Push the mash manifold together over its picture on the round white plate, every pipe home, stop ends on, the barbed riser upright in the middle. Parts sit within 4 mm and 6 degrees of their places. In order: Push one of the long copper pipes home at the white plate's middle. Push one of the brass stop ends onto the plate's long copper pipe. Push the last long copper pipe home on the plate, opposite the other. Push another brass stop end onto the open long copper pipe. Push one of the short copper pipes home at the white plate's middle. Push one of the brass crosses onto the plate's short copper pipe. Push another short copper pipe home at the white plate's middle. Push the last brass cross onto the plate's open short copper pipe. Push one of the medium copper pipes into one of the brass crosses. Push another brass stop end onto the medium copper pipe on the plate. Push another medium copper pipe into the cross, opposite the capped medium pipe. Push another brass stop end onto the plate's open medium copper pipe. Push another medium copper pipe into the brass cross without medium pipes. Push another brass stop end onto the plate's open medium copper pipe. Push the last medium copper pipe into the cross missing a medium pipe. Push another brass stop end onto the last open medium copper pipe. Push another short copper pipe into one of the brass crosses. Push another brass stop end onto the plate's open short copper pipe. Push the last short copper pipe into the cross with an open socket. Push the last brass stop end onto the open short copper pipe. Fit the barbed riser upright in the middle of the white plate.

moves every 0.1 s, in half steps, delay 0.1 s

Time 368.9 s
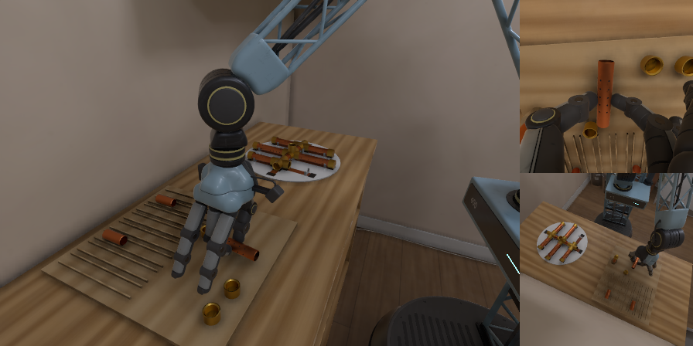C528 R488591362500600500448500415016t500476675i530609668m500516677r470609670e582453377

R501406502i500492505r500499500
R504408505i500492505r500498501
R513416526i500492504r500497502
R523430548
R539456577
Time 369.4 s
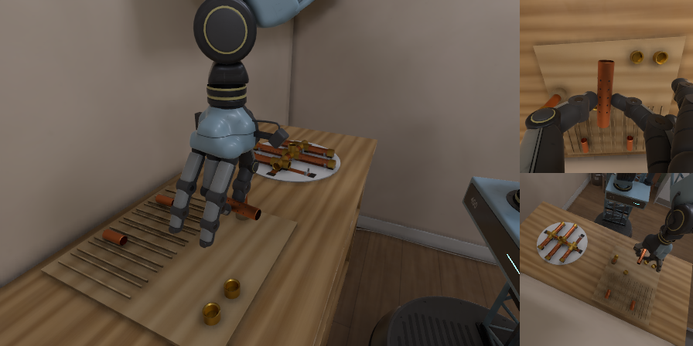C528 R489570363499600500448500415016t500476675i530599675m500516677r470603673e591447377

R549478596
R554492608i500498501r500501499
R556496611
R558498610500500500500
R558498610r500498501
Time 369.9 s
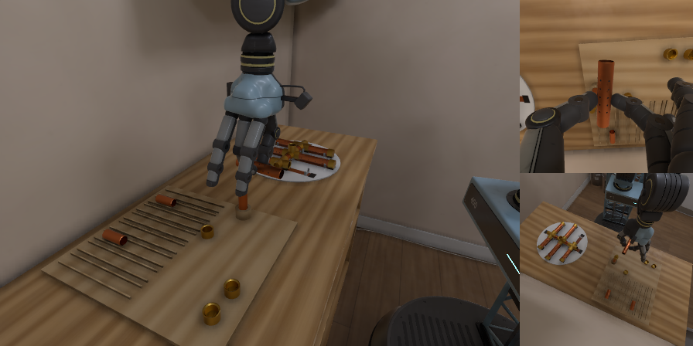C528 R501564387499600499448499415016t500476675i530595676m500516677r470602674e605441383

R556498611500500500500
R555498610
R555498610
R555496610
R557498608
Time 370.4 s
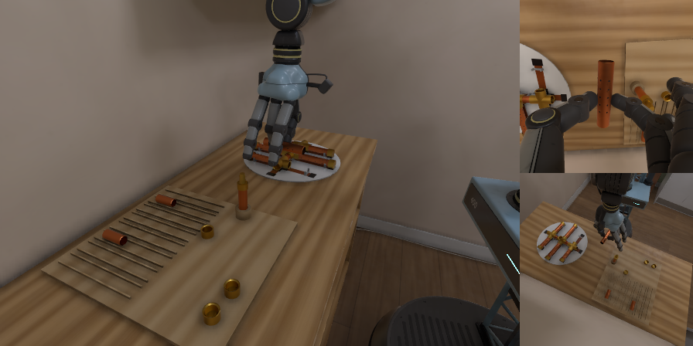C528 R516563416499600499448498414016t500476675i530594677m500516677r470600674e615438388

R557500608500500500500
R555504610
R554510608
R551530598
R541552580
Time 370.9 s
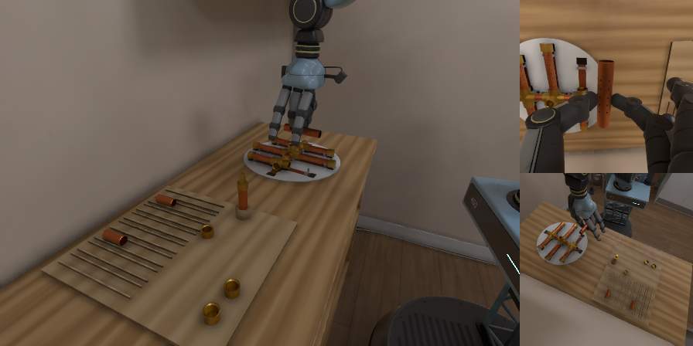C528 R532565447498600498448497414016t500476675i530594677m500516677r470600674e619439396

R526570551
R513576526500500500500
R505580506
R501580502
R499578498
